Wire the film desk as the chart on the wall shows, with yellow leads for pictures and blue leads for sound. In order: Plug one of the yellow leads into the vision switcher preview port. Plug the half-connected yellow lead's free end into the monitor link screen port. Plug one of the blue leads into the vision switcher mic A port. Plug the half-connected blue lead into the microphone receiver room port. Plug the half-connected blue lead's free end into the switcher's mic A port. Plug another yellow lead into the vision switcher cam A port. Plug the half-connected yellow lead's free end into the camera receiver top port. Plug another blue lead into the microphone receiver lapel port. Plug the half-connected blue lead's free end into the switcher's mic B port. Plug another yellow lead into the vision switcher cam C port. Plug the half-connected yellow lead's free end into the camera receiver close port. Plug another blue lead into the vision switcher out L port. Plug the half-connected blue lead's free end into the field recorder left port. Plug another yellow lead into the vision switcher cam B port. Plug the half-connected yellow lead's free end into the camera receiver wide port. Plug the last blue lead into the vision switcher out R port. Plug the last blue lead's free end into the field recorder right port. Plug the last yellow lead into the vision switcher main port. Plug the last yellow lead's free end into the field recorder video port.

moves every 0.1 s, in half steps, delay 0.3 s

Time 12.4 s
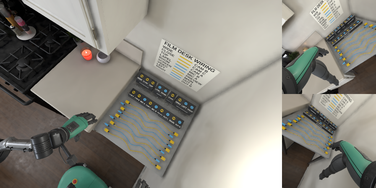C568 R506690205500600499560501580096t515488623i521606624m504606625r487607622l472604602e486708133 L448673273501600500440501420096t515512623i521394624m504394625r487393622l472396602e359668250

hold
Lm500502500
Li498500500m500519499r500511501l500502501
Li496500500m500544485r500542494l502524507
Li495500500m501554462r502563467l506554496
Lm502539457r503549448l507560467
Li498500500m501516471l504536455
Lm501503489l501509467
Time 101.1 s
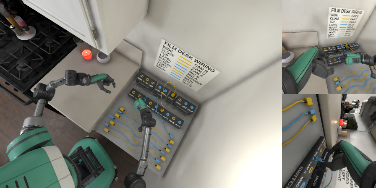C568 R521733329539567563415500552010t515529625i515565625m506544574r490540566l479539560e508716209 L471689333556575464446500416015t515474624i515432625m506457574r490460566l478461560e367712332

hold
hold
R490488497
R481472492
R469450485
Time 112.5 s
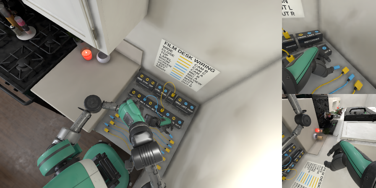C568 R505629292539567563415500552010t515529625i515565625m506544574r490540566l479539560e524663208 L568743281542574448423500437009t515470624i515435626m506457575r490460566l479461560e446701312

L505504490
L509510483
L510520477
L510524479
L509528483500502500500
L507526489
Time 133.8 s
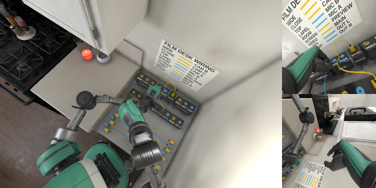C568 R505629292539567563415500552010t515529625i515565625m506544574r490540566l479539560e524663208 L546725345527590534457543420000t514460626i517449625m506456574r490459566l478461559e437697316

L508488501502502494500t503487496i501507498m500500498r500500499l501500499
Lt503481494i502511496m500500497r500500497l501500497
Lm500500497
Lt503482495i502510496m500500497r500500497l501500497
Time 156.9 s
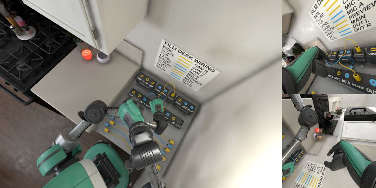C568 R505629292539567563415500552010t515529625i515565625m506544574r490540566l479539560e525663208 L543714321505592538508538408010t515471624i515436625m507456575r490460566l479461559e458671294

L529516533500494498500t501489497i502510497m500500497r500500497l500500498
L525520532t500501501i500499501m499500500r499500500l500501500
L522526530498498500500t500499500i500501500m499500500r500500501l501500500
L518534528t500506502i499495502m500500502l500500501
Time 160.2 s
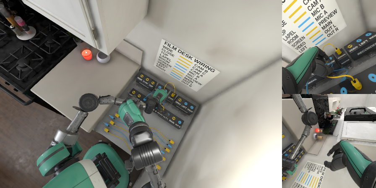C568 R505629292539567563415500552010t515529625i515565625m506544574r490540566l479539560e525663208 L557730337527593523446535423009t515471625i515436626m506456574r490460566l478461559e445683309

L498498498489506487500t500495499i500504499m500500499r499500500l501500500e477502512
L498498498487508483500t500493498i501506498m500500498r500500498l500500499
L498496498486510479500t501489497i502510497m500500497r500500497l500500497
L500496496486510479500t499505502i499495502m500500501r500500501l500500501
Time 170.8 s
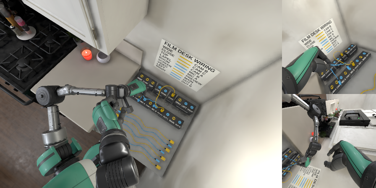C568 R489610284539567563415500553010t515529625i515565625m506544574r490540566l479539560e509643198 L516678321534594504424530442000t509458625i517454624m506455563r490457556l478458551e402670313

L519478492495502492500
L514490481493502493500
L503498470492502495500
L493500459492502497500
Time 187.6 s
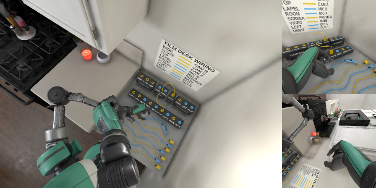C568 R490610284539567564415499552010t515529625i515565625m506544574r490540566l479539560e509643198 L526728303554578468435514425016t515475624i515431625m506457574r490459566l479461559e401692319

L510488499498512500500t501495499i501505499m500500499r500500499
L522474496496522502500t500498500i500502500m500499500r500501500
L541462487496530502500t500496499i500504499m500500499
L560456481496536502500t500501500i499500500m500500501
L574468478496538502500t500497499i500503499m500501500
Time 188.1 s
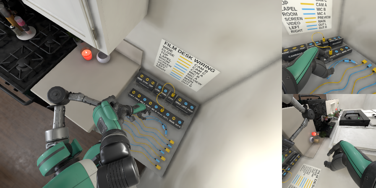C568 R490610284539567564415499552010t515529625i515565625m506544574r490540566l479539560e509643198 L527728303553578466433513427014t515474624i515432625m506457574r490459566l479461559e401691319

L582484475494538501500t500501501i500499501m500500501r500499500
R500500500 L583506473494538503500t500498500i500502500m500499500
L581524473496538504500t500501501i500499501e604534483
L574542474496536504500t500497499i500503499
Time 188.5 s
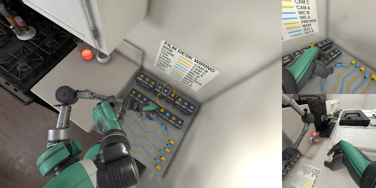C568 R490610284539567564415499552010t515529625i515565625m506544574r490540566l479539560e509643198 L540720298539577450415509448010t515471624i515435624m506457574r490460566l479461559e413688319

L566554475496536504500t500501500i500499500
L554564480496538504500t500501500i500501500m500501500
L545566488498538504500t500501501
L533560493498536504500t500497499i500503499
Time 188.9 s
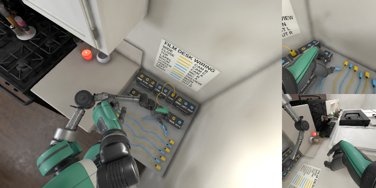C568 R490610284539567564415500552010t515529625i515565625m506544574r490540566l479539560e509643198 L556725292521576438404505473009t515470624i515436625m506456574r490460566l479461559e435694316

L522550496500532504500t500499500i499500500
L512536499500524502500i500499500
L506524499500514502500i500499501
L502512500500506500500
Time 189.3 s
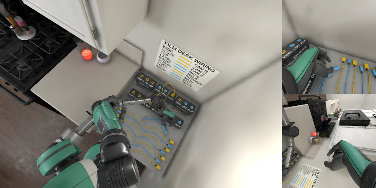C568 R490610284539567563415499552010t515529625i515565625m506544574r490540566l479539560e509643198 L564738289500574433400501501007t515469624i515437625m507457574r490460566l479461559e456706305

L500504502
hold
hold
hold
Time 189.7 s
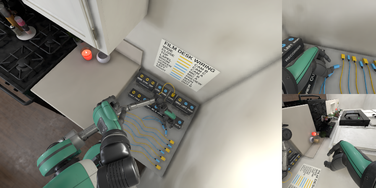C568 R490610284539567564415499552010t515529625i515565625m506544574r490540566l479539560e509643198 L565743289493574433401500511009t515470624i515436626m507457574r490460566l479461559e468707293

L499496492512498501500t500502500i500499500
L498496482522494500500
L494500471528492498500
L493506467528492498500e463472539
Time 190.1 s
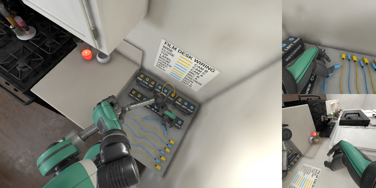C568 R490610284539567564415499552010t515529625i515565625m506544574r490540566l479539560e509643198 L565743289493575434401500510009t515470624i515436626m507457574r490460566l479461559e468707293

L495512469530492497500
L496518476528492498500
L497520484520494498500
L499520490514498499500
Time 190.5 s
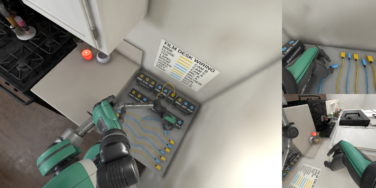C568 R489610284539567564415499552010t515529625i515565625m506544574r490540566l479539560e509643198 L564744284497587450400499505011t515472624i515435626m507457574r490460566l479461559e459704302

L498516496
L498510498502500500500
hold
L500500500
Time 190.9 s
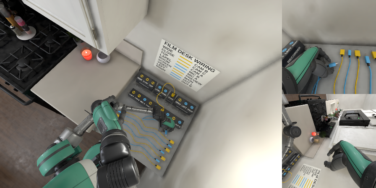C568 R490610284539567564415499552010t515529625i515565625m506544574r490540566l479539560e509643198 L564749281499593463400499501011t515472624i515435626m507457574r490460566l479461559e456700305

Lt500497500i500504500
Lt500495500i500506500
Li500506500
Lt500496500i501507500
Lt500496500i501506500
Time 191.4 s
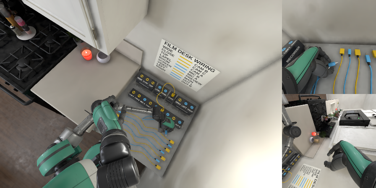C568 R490610284539567564415499552010t515529625i515565625m506544574r490540566l479539560e509643198 L564750281499593463400500501011t515472624i515435626m507457574r490460566l479461559e456700305

Lt500499500i500503499
Lt501494498i501507497m500500499r500500499
Lt501488496i502512495m500500497r500500497l500500497
Lt501485495i502514495
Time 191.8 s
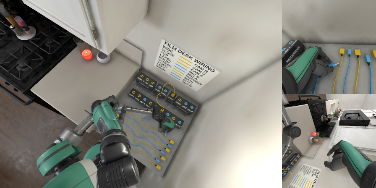C568 R490610284539567564415499552010t515529625i515565625m506544574r490540566l479539560e509643198 L564750281499593463400500501003t515468624i516442626m507457574r490460566l479461559e456700305

L500498500500498500500t500493498i501506498m500500497r500500497
L500498500500494500500t500497499i500502499m500500497r500500497l500500498
L500496498500484500500r500499498l500499498
L500492498498474500500t501496499i501503499
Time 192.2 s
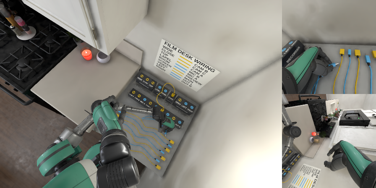C568 R489610284539567564415499552010t515529625i515565625m506544574r490540566l479539560e509643198 L564749281499593463400500501000t515464623i517448624m507457571r490460564l479460557e456700305

L500490496498468498500t501495499i501505499
L501492494498464498500t501494498i501506498m500499499r500500499e494454501
L503496492498464500500t501493498i501508497m500499498r500499499
L505498492498466500500t501492498i501509497m500499498r500499498l500500498
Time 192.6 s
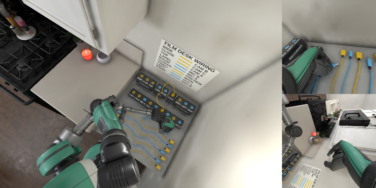C568 R490610284539567564415499552010t515529625i515565625m506544574r490540566l479539560e509643198 L564749281503593462400500490000t515463623i517447624m507457569r490459561l478460555e455697306

L505502492500466500500t500497499i500505498m500500497r500499497l500499498
L502504494500464500500i501505498m500500497
L501504494498464498500l501499499e512464481
L500504496498466498500t501496499
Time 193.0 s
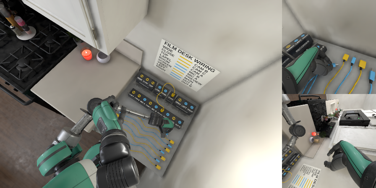C568 R489610284539567564415499552010t515529625i515565625m506544574r490540566l479539560e509643198 L565748279514592463406500465000t516462623i517447625m507456567r490458560l478459554e454688305

L500504496498468500500
L500506498498474500500
L500502500500484500500
Lt500497499i500503499
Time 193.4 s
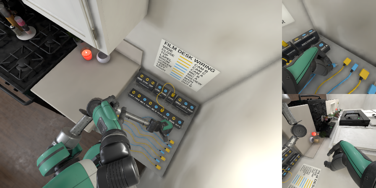C568 R489610284539567564415499552010t515529625i515565625m506544574r490540566l479539560e509643198 L566749279523592467418501443000t515463623i517447625m507456564r490458557l479458552e455681302

Lt500499500i500501500
Lt500501500i500499500
Lt500502500i500499500
Lt500502500i500498500
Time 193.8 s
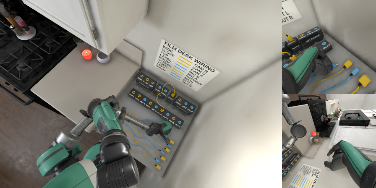C568 R489610284539567564415499552010t515529625i515565625m506544574r490540566l479539560e510643198 L566749278528591470426500433000t516463623i517447625m507456564r490458557l479458552e457680300

Lt500503500i500497500
Lt500506500i499492500m500500502r500500501l500501501
Lt499506500i498490500m500501505r500500503l500502504
Lt499504501r500501504l500501503
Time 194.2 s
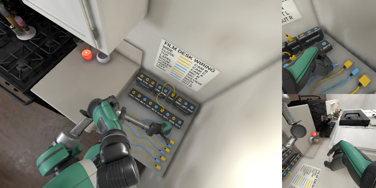C568 R489610284539567564415499552010t515529625i515565625m506544574r490540566l479539560e510643198 L566749279527591470426500433000t516464623i517446625m507456564r490458557l479458552e457680300

Li499497501r500500504l500500503
L498498500498500498500m500500502r499500503l500500503
L496486504491502493500m500500502l500500502e485498513
L491474509483504487500r500500502l500500502e468498525
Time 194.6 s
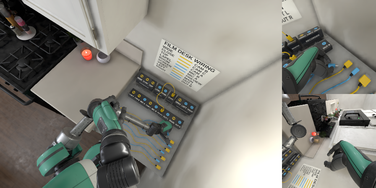C568 R490610284539567564415499552010t515529625i515565625m506544574r490540566l479539560e509643198 L566749279527591470426500433008t515470623i515438625m507456568r490458560l479460555e457680300

L482470521477504482500m499500502e453506538
L478472528476504480500m499500502e444510541
L477482530477504482500m500500502r500501501l501501501
L480488524479504484500m500500502
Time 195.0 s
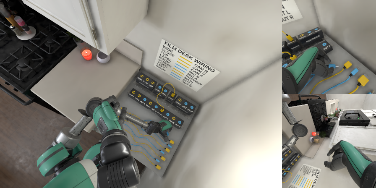C568 R490610284539567564415499552010t515529625i515565625m506544574r490540566l479539560e509643198 L566747279531588464425500434010t515471624i515436626m507457570r490458564l478460558e453680303

L489494513487504489500m500500502r500501501
Lr500501501
L500500498m500499501
hold
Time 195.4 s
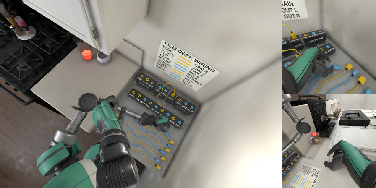C568 R489610284539567564415499552010t515529625i515565625m506544574r490540566l479539560e509643198 L562742284541576450423500436009t515471624i515436626m506457573r490459565l479461559e443683311

hold
hold
L504502498499508508500
L512502495497516516500
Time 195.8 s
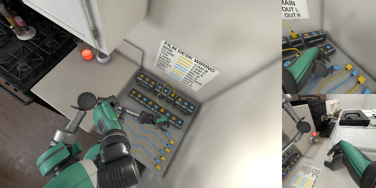C568 R490610284539567564415499552010t515529625i515565625m506544574r490540566l479539560e509643198 L561742285542574448422500437010t515471624i515436626m506456574r490460566l479461559e441684311

L519504490496522520500
L519510486496526522500
L517512485496526522500
L515514487494526522500
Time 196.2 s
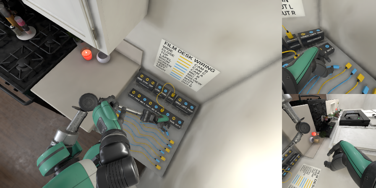C568 R489610284539567564415500552010t515529625i515565625m506544574r490540566l479539560e509643198 L562742284535576445419495441010t515471624i515436626m506456574r490460566l479461559e444683310

L513516489496526522500
L511518489496524520500
L507516491497516512500
L502516494
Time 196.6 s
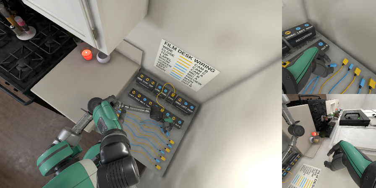C568 R490610284539567564415499552010t515529625i515565625m506544574r490540566l479539560e509643198 L565745281509577437411478460010t515471624i515436626m506456574r490460566l479461559e453693307

L500510500
L500506500
hold
L500504502500500502500
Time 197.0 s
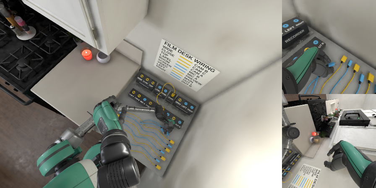C568 R490610284539567564415499552010t515529625i515565625m506544574r490540566l479539560e509643198 L566748279497576435410470469010t515471624i515436626m506456574r490460566l479461559e460699301

Ll500500501
Lt500497500i500504500
Lt500495500i501506500
Li501506500
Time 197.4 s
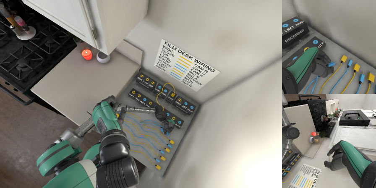C568 R489610284539567564415499552010t515529625i515565625m506544574r490540566l479539560e509643198 L566749279497577436410470469010t515471624i515436626m506456574r490460566l479461559e460699301

Lt500496500i501506500
Lt500496500i500506500
Lt500496500
Lt500495500i500500499
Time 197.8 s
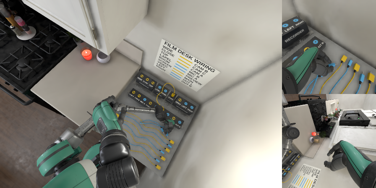C568 R489610284539567564415499552010t515529625i515565625m506544574r490540566l479539560e509643198 L566749279497577436410470469002t515466624i516442626m506456574r490460566l479461560e461699301

Lt500495500
Lt501490496i502513495m500500499r500500499l500500499
Lt502480491i504525490m500500497r500500497l500500497
L502502502t503472485i507534482
